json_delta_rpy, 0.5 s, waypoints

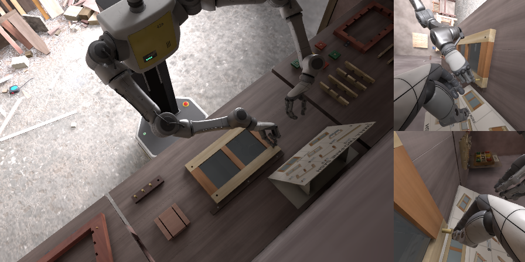R 732 195 67, 77 -11 -63, 21 97 9, 0, tips 17 43 134, 18 56 136, 7 47 75, -11 44 66. L 719 336 174, 66 -24 -71, 34 94 0, 30, tips 15 -27 134, 25 -73 135, 6 -74 135, -11 -74 131. Base. Camera 1029 -380 1388, -40 23 -89, 62 78 -8

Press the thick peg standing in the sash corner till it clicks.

{"right": {"position": {"x": 0.0, "y": 0.0, "z": -16.0}, "thumb": {"thumb_x": 2.5, "thumb_y": 14.0, "thumb_z": -5.6}, "index": {"index_x": 2.3, "index_y": -13.3, "index_z": -6.0}, "middle": {"middle_x": 0.0, "middle_y": -0.1, "middle_z": -1.1}, "ring": {"ring_x": 0.0, "ring_y": -0.1, "ring_z": -0.2}}, "left": {"position": {"x": -0.6, "y": -0.1, "z": -0.5}, "rotation": {"roll": 0.4, "pitch": -0.2, "yaw": 0.1}, "grip": 0.30, "thumb": {"thumb_x": -0.3, "thumb_y": 0.7, "thumb_z": 0.1}, "index": {"index_x": -0.1, "index_y": 0.5, "index_z": 0.2}, "middle": {"middle_x": 0.0, "middle_y": 0.1, "middle_z": 0.0}, "ring": {"ring_x": 0.0, "ring_y": -0.2, "ring_z": 0.0}}, "base": {"forward": -0.4, "left": 0.0, "turn_left": 0.0}}
